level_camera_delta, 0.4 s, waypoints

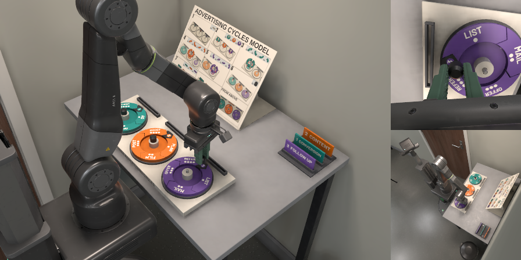R 17 950 901, 0 100 1, -63 1 -78, 21. Base. Camera 1040, 0 68 73, 100 0 0

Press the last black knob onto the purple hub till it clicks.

R455500476500500500479 B500500500
